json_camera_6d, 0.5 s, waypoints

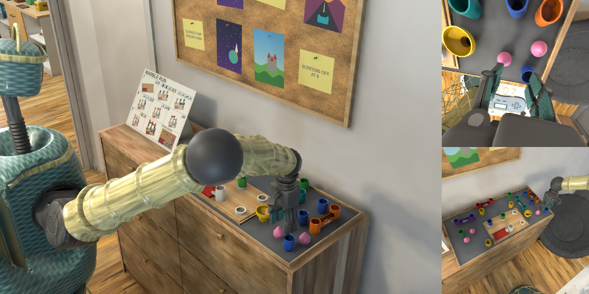R 199 244 1444, 2 87 50, 56 40 -72, 55. Base. Camera 1026, -3 -87 -49
{"arm": {"position": [0.199, 0.244, 1.444], "rotation": [0.826, -0.296, 0.480, 0.564, 0.402, -0.721], "gripper": 0.055}, "base": [0.000, 0.000, 0.000]}

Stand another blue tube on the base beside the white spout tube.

{"arm": {"position": [0.223, 0.268, 1.427], "rotation": [0.793, -0.319, 0.519, 0.608, 0.373, -0.701], "gripper": 0.055}, "base": [0.000, 0.000, 0.000]}
